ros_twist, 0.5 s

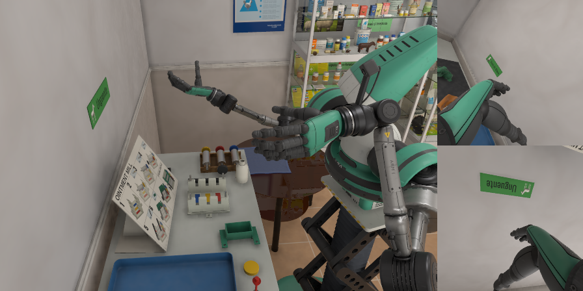R 505 -507 555, 28 -45 85, 96 19 -21, 96, tips 15 -12 123, 21 106 124, 4 106 125, -13 107 122, -28 104 102. L 459 194 672, 74 -66 -11, -66 -75 4, 96, tips 15 12 123, 21 -106 124, 4 -106 125, -13 -107 122, -28 -104 102. Base. Camera 708 724 986, -22 -82 -53, -96 27 -2

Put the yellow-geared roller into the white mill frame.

right_twist: {linear: {x: -0.115, y: -0.267, z: -0.476}, angular: {x: 2.26, y: 0.10, z: -0.45}}
right_gripper: {position: 0.096}
right_thumb: {thumb_x: 0.000, thumb_y: 0.000, thumb_z: 0.000}
right_index: {index_x: 0.000, index_y: 0.000, index_z: 0.000}
right_middle: {middle_x: 0.000, middle_y: 0.000, middle_z: 0.000}
right_ring: {ring_x: 0.000, ring_y: 0.000, ring_z: 0.000}
right_little: {little_x: 0.000, little_y: 0.000, little_z: 0.000}
left_twist: {linear: {x: 0.000, y: 0.000, z: 0.000}, angular: {x: 0.00, y: 0.00, z: 0.00}}
left_gripper: {position: 0.096}
left_thumb: {thumb_x: 0.000, thumb_y: 0.000, thumb_z: 0.000}
left_index: {index_x: 0.000, index_y: 0.000, index_z: 0.000}
left_middle: {middle_x: 0.000, middle_y: 0.000, middle_z: 0.000}
left_ring: {ring_x: 0.000, ring_y: 0.000, ring_z: 0.000}
left_little: {little_x: 0.000, little_y: 0.000, little_z: 0.000}
cmd_vel: {linear: {x: 0.000, y: 0.000}, angular: {z: 0.000}}
